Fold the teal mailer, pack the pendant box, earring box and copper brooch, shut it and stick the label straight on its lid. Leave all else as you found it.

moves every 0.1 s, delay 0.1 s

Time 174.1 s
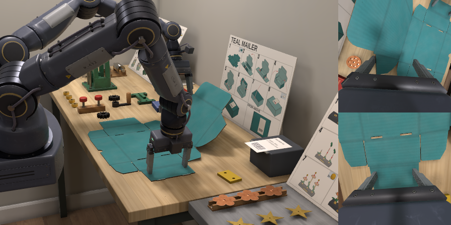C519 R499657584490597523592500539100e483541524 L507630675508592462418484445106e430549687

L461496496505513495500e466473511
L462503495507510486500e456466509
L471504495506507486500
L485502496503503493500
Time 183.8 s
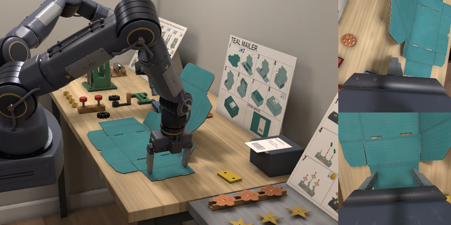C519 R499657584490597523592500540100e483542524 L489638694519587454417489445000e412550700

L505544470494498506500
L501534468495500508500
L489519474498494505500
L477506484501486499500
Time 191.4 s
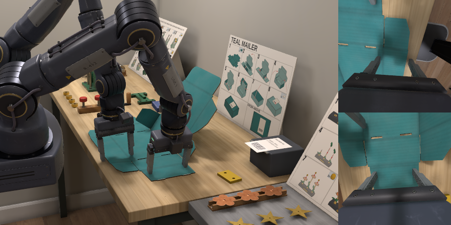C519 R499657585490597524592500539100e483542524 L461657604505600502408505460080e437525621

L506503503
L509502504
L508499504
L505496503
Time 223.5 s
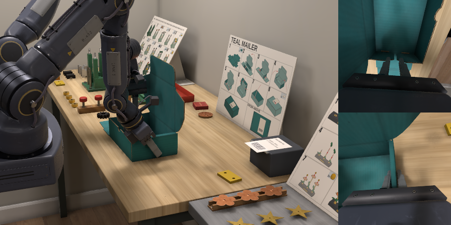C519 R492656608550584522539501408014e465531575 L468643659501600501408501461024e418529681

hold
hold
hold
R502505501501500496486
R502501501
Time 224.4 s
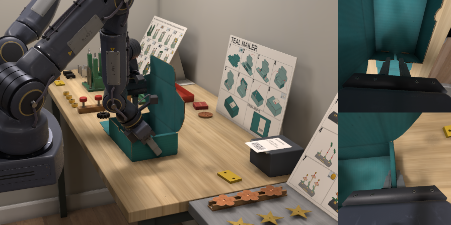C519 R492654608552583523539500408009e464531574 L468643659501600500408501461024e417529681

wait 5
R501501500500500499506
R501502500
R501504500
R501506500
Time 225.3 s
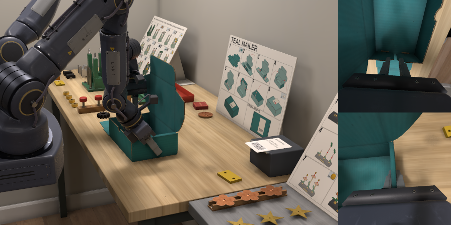C519 R492654608552583522540500408009e464531575 L468643659501600501408501461024e417529681

R501507500
R501509500
R501511500
R501512500
R501512500
R501513500
hold
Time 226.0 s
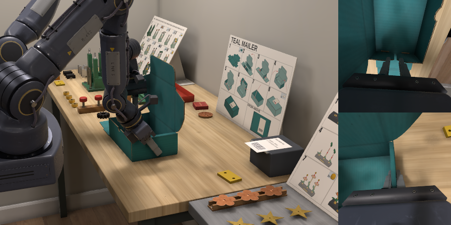C519 R492655608552583522540500408009e465531575 L468643659501600501408501461024e418529681

hold
hold
L501500500500500500500
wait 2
L501503500
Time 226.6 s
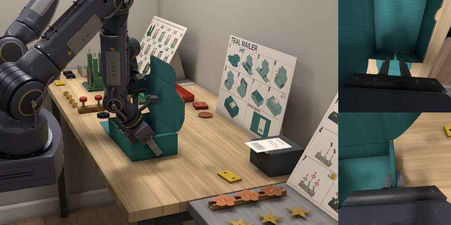C519 R492655608551583522539500408009e465531575 L468643659501600501408501461027e417529681

L501500500500500500500
hold
hold
hold
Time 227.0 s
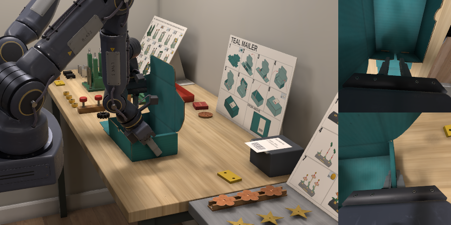C519 R492655608551583522539500408009e465531575 L468643659500600501408501461027e417529681

hold
L500500499500500500500
hold
hold
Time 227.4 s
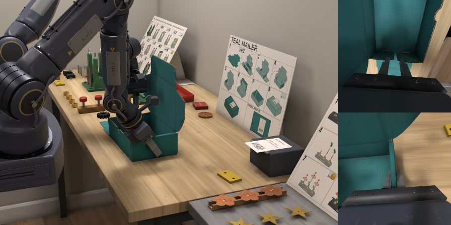C519 R492655608551583522539500408009e464531575 L468643659500600501408501461028e417529681

hold
R502506500501500497510 L500500500500500500506
R502502500501500497503
R502499500
R502497499 L499501500
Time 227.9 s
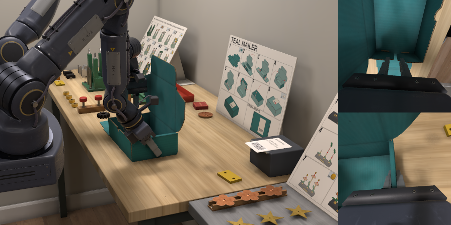C519 R492655608551583522539500408009e464531575 L468642660500600501408501461032e417529681

R502496499 L498507499
L497512499499499501500
L497512499
hold
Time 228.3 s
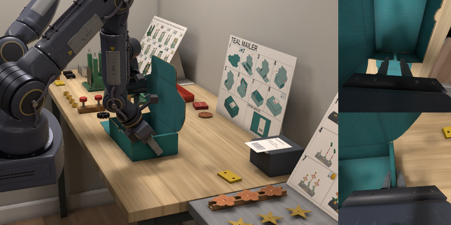C519 R493654608553582522539500408012e464530575 L468643660501600500408501461031e417529681

L497511499500500501500
hold
hold
R500503500 L497510499
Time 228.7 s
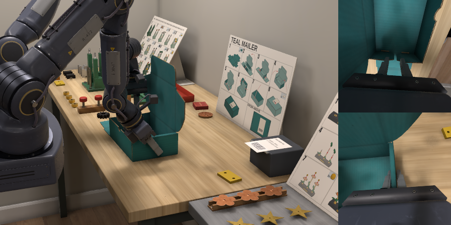C519 R493654608553582522539500408012e464531575 L468643660501600501408501461031e417529681

R501506502
R501507502
R501508502
R501509502
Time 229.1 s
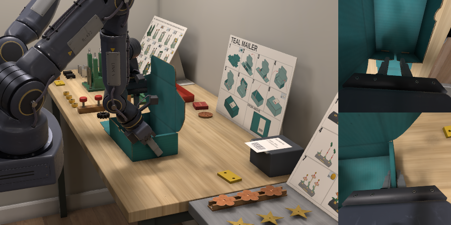C519 R493655608552582522539500408012e465531575 L468643660501600501408501461031e417529681

R501509502
hold
hold
hold
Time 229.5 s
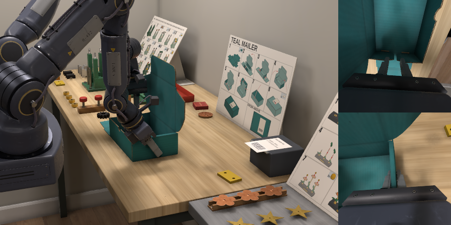C519 R493655608551583522540501408012e465531575 L468643660501600501408501461031e417529681

R502507502500500497488 L497498501499499501469
R502505502 L496486504499496501500
L492483515499482501500
L487486527500467500500
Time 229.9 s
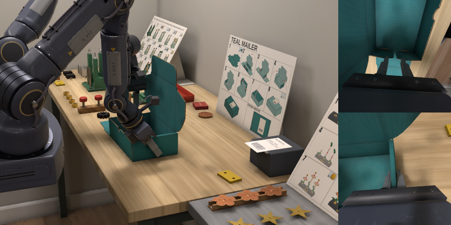C519 R492656608550584522540500408010e464531575 L467639661500600500410500456034e415528681

L483494534500459500500
R502505502502500497500 L482500536500455500500
L484508536500455500500
L487513536500455500500
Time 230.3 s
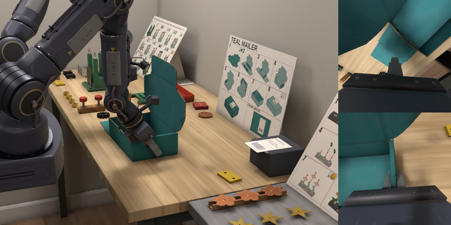C519 R492656608550584522540500408009e464531575 L460638676500600500453500412000e407523681

L488518536500455500500
L489521536500456500500
L491523532500462500500
L492525526500469500500
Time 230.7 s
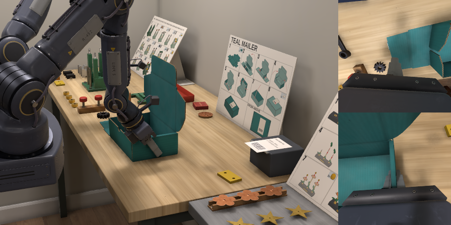C519 R492656608550584522540500408009e464531575 L455646692500600499518499402000e407525684

R502505502 L495525514501482500500e510517510
L497523505501493500500e510516509
L499514501e507510504
hold
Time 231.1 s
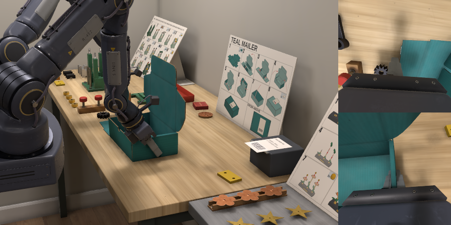C519 R492656608550584522540500408009e464531575 L453656697500600500540500408000e411532688

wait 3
L500500499
hold
L500500498
hold
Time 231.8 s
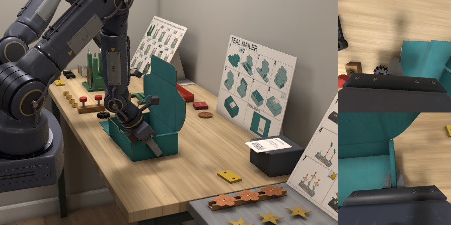C519 R493656608550584522540500408009e464531575 L454657698500600500540500408000e412532688

hold
hold
L498503498
L498506497500499500500
L499505495
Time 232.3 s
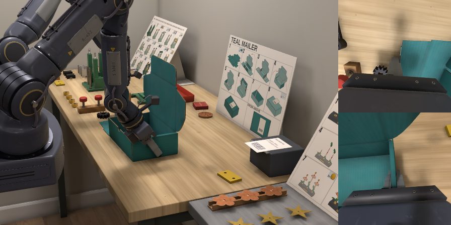C519 R493656608550584522540500408009e464531575 L453658697500600500540500408000e412533688

L501502495
L502502493
L502502492
hold
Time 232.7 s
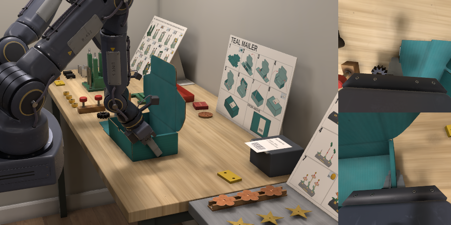C519 R493656609550584522540500408009e464531575 L453658696500600500540500409000e414533688

L502501494
L501500496
L501497496498500500500
L501494495494500498500
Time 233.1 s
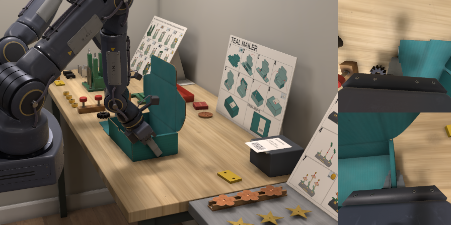C519 R493656609550584522540500408009e464531575 L454658695500600500540500409000e414533687

L502491494488500495500
L502489493482500492500
L503487492477500489500
L503486489474500488500
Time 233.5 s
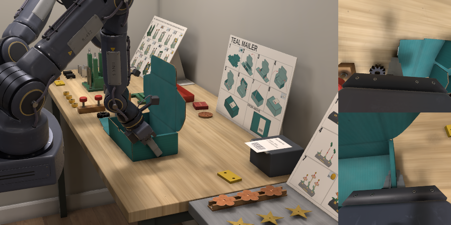C519 R493656608550584522540500408009e464531575 L454655695507598481540480411000e405535694

L505485486473500488500
L506486480476500489500
L508488473481500491500
L509491467488501494500
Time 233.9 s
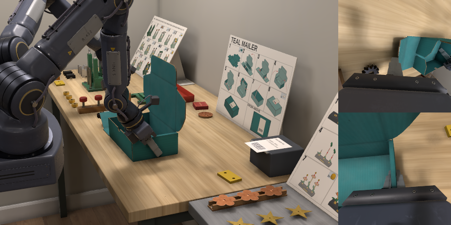C519 R493656608550584522540500408009e464531575 L456648691523584450534445424000e390544704

L508495467
L505494482
L502497488
hold
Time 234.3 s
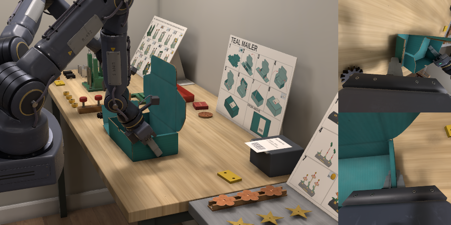C519 R493656608550584522540500408009e464531575 L458646681525579444532439427000e389544705

hold
L499499498499500500500
L500498497499500500540
L502493491499500500540
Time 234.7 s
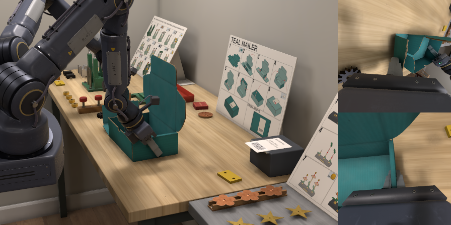C519 R493656608550584522540500409009e464531575 L458646681525579444532439428000e389545705

L505487484500500500540
L507486481499499498540
L509489480498498495537
L511494477499496493500
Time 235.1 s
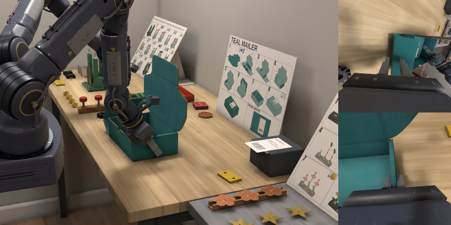C519 R493656608550584522541500409009e464531575 L461642675527578443532437429035e389542703

L513497473502494492500
L515500471511491493500
L516500472520490495500
L512500479521493496500
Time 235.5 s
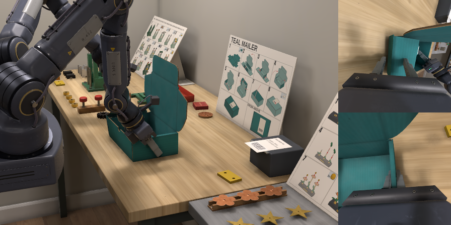C519 R493656608550584522540500408009e464531575 L467641664541579454533441427050e389539702

L508501487519495497500
L505502492517496498500
L505501492516496498500
L505501493517497498500
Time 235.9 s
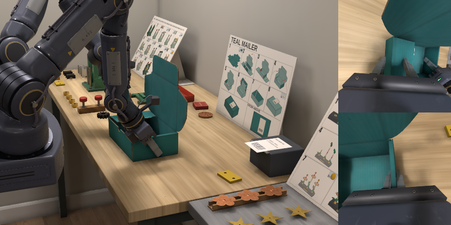C519 R493656608550584522540500408009e464531575 L470641658548586481537461416050e403525686

L504503495520497497500e541483443
L503504498523497496500e541491443
L501507502523497497500e540500447
L499512505520499499500e536508456
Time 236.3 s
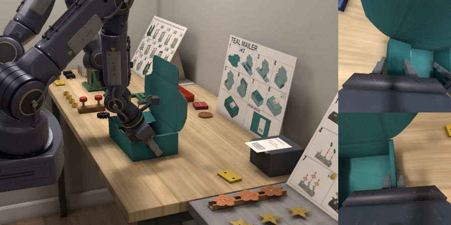C519 R493656608550584522540500408009e464531575 L472642656553584509539485409050e419518664

L498516506514500501500e530514473
L498519504
L498519502
L498518502
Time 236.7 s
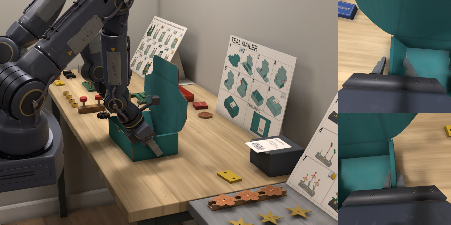C519 R493656608550584522540500408009e464531575 L472649658553582523540500408050e431523652

L498513501
hold
L499502500
hold
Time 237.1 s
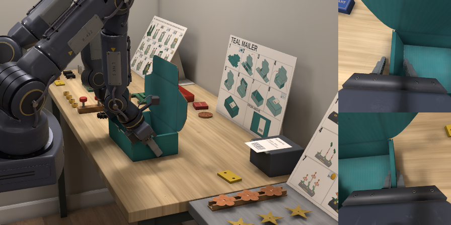C519 R493656608550584522540500408009e464531575 L471653659553582522540499408050e436528654

hold
hold
L500500501501500500460
L500500501501500500460
L500500502500500500460
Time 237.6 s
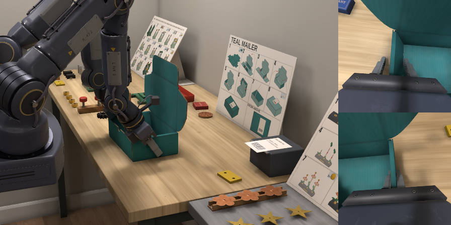C519 R493656608550584522540500408009e464531575 L471653659553582523540500408050e436528654

L499500502500500500460
L498500504500499500470
L498501503
L498502501
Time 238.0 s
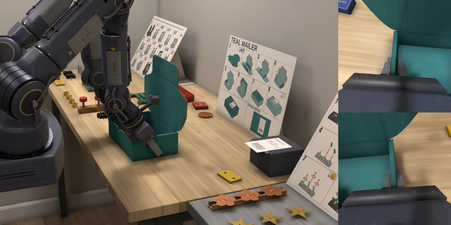C519 R493656609550584522540500408009e464531575 L471653660553582522540499408016e435528656

L499503501
hold
L499504498
hold
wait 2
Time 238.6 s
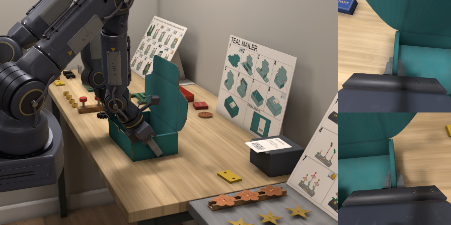C519 R493656609550584522540500408009e464531575 L471653661553582523540500409009e435528656

L499503499500501500510
L499502500500501500504
L499502501
L498502501
L499502500
L499503500
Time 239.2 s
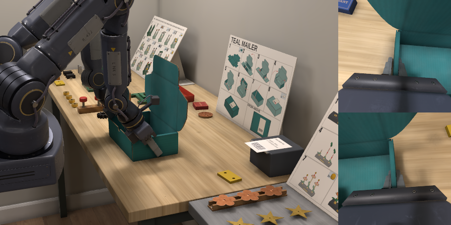C519 R493656609550584522540500408009e464531575 L471654661553582523540500408013e435528656

L499505500
L499506501
L499507501
L499508501
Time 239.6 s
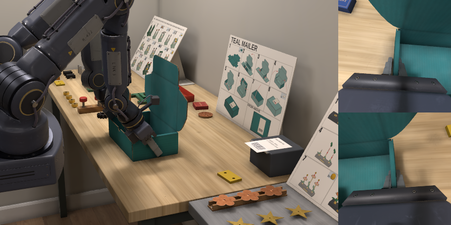C519 R493656609550584522540500408009e464531575 L471655661552582522540500408013e436529657

L499509501
L500511501
hold
hold
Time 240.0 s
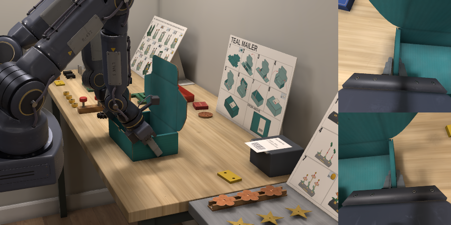C519 R493656609550584522540500408009e464531575 L470656661551584521540499408013e436529657

hold
R500500500500500500500 L500500500500500500500
hold
hold
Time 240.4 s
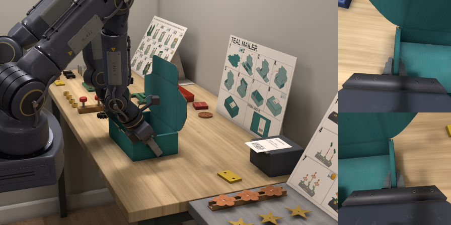C519 R493656609550584522540500408009e464531575 L470656661548585520540499408013e435528656

hold
R499499499500500500500 L499499499500500500500
hold
hold
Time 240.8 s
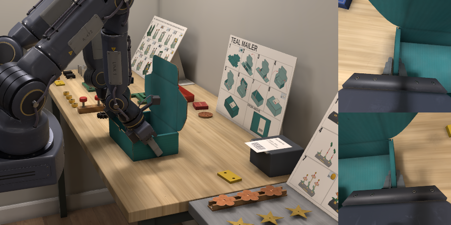C519 R493655609550584522540500408009e464531575 L470655661548585520540499408013e435528656

hold
hold
R500501500500500499519 L500502501501500498515
R500504500501501497500 L500507502503500496500
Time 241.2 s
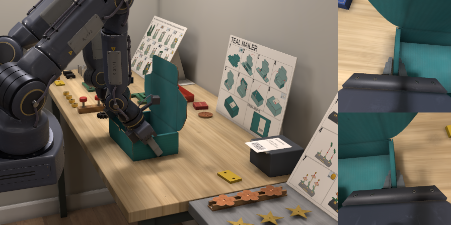C519 R493655609550584522540500408009e464531575 L470655661549585520540499408013e435528656

R501505500 L500509502503500496500
R501506500501501498500
hold
L499509501
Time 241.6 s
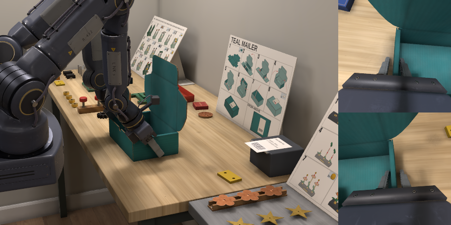C519 R493655609551583522540500408028e464531576 L471656661550584522540500408028e436529656

R500505499
R500505499501500497500 L499508501
R500493499 L499498501502500496500
R500473499 L499480501
R500453498 L500462501
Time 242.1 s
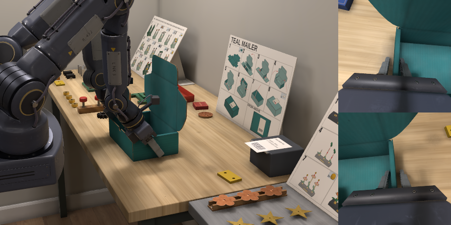C519 R493655609551583522540500408028e464530575 L470655661550584521540500408028e435528656

R499446495 L499454499
R502455484500500500500 L497456502500500502500
R506474469499501502500 L493464508498501508500
R510485458499501502500 L492467511495502511500
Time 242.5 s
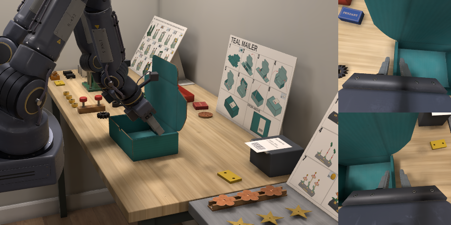C519 R493635606552582523540500408028e449514566 L470639662551583522540500408028e421514650

R510490455499501502500 L489470513493503515500
R509492456499501502500 L486472516492504519500e488491466
R509493456499501502500 L484474519492504521500e495497483
R510493450499501502500 L486483516495502515500
